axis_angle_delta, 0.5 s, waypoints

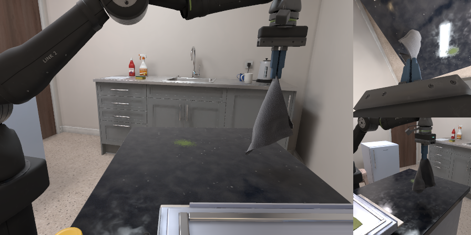R 699 305 293, 0 0 -100, -100 -6 0, 2. Camera 578 -343 329, -23 94 -27, 97 24 2

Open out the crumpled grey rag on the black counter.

position: 0.1 0.1 -0.1; gripper: 0.0
